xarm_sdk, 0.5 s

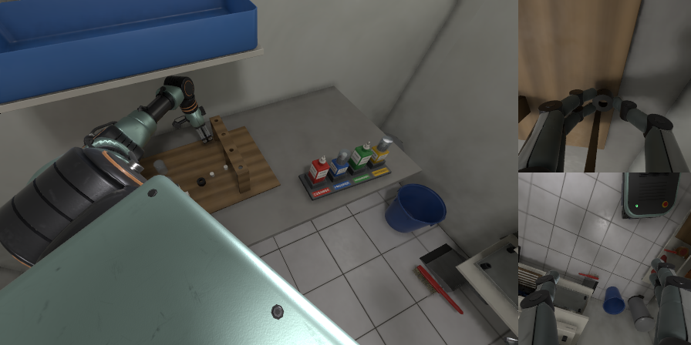R 375 -403 184, 0 0 -100, 0 100 0, 126, tips 0 -75 146, 12 74 147, -12 74 147. L 452 622 41, 13 -8 -99, 34 94 -3, 20, tips 0 19 145, 12 -19 146, -12 -19 146. Base. Head 40 55. Camera 109 47 691, 44 37 -82, 64 -77 0
right.set_servo_cartesian([375.3, -403.3, 184.0, 180.0, -0.2, -180.0])
right.set_gripper_position(850)
right.move_thumb(0.0, -74.9, 145.6)
right.move_index(11.5, 73.7, 146.7)
right.move_middle(-11.5, 73.7, 146.7)
left.set_servo_cartesian([452.0, 621.8, 41.2, -178.2, 8.5, 160.1])
left.set_gripper_position(138)
left.move_thumb(0.0, 18.8, 144.7)
left.move_index(11.5, -18.6, 146.4)
left.move_middle(-11.5, -18.9, 146.0)
base.move(0.0, 0.0, 0.0)
head.move(39.9, 55.1)

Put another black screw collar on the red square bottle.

right.set_servo_cartesian([374.8, -403.3, 184.2, 179.9, -0.2, -180.0])
right.move_index(11.5, 73.6, 146.8)
right.move_middle(-11.5, 73.6, 146.8)
left.set_servo_cartesian([483.7, 671.5, 107.9, -178.3, 13.6, 201.0])
left.set_gripper_position(39)
left.move_thumb(0.0, 5.1, 139.9)
left.move_index(11.5, -6.6, 142.4)
left.move_middle(-11.5, -8.0, 143.0)
base.move(-0.2, 0.1, 0.0)
head.move(39.8, 55.1)
